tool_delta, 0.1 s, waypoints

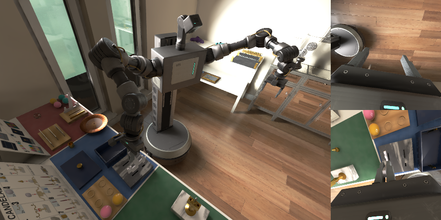R -127 650 374, -8 97 -21, -74 8 67, 5. L 776 599 889, 0 100 0, 68 0 -73, 90. Camera 833, 3 67 74, 100 -5 0

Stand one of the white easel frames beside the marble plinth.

R499501504500500500495 L500499499500500500500
